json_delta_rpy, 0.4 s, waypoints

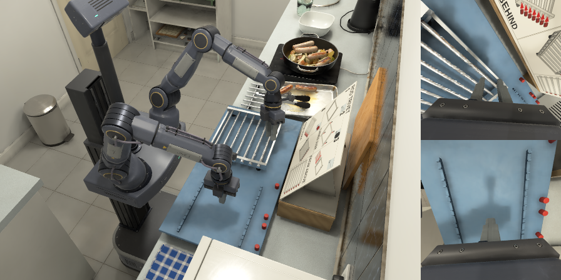R 482 -185 138, 0 0 -100, 100 1 0, 0. L 562 155 158, 11 -30 -95, 69 -66 29, 27. Base. Camera 744 -814 1164, -29 62 -73, 92 38 -5

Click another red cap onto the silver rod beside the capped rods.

{"right": {"position": {"x": 0.0, "y": -0.4, "z": 0.0}}, "left": {"position": {"x": 35.5, "y": -82.1, "z": -19.5}, "rotation": {"roll": 18.2, "pitch": -11.8, "yaw": -15.7}}, "base": {"forward": 0.0, "left": 0.1, "turn_left": 0.0}}
